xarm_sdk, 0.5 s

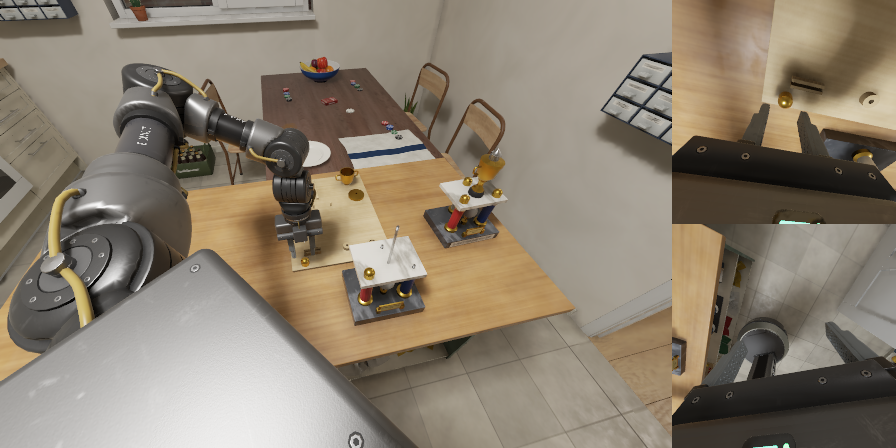R 527 -351 265, 0 0 -100, 0 -100 0, 110. L 367 391 67, -8 -10 -99, 79 -61 0, 40. Base. Head 41 48. Camera 110 52 637, 51 44 -74, 65 -76 0
right.set_servo_cartesian([527.4, -351.4, 265.1, -180.0, 0.0, 0.0])
right.set_gripper_position(850)
left.set_servo_cartesian([366.9, 391.4, 66.5, -180.0, 7.4, 52.2])
left.set_gripper_position(309)
base.move(0.0, 0.0, 0.0)
head.move(40.7, 47.8)

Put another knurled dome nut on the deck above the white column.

right.set_servo_cartesian([527.4, -352.0, 264.8, -180.0, 0.0, 0.0])
left.set_servo_cartesian([366.9, 391.3, 59.4, -180.1, 7.0, 52.1])
